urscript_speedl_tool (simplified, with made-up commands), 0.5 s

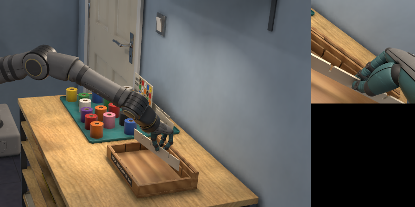R 61 706 1492, -4 97 23, 92 -5 39, 0, tips 13 31 105, 17 42 105, 3 45 105. Base. Camera 803, 2 35 94, 100 -7 0

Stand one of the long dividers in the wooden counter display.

speedl(in_tool([-0.003, -0.001, 0.005, 0.00, 0.00, 0.00]), a=5)
rq_move(255)
set_thumb([0.000, 0.000, 0.000])
set_index([0.000, 0.000, 0.000])
set_middle([0.000, 0.000, 0.000])
set_base([0.000, 0.000, 0.000])
